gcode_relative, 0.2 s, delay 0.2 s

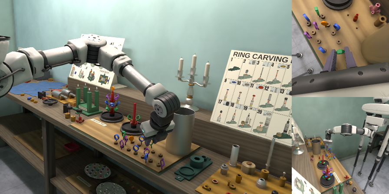R 664 -265 63, 37 43 -82, 88 -45 16, 23. Camera -34 -705 461, 80 54 -27, 58 -81 7

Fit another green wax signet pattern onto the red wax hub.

G91 G1 X0.5 Y23.1 Z3.6 A-6.9 B-1.0 C10.9 S21.6
